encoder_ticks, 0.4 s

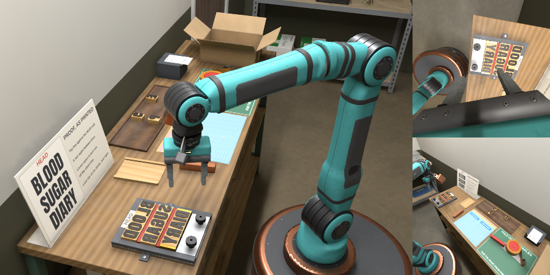R joints -20 -5 100 0 85 112, 571 185 210, -1 0 -100, 100 -3 -1, 70. Camera 662 1046 942, -13 -81 -57, -99 14 2
1822,1988,3186,2050,3020,3317,70

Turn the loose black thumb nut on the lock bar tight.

1824,1986,3192,2049,3012,3301,70
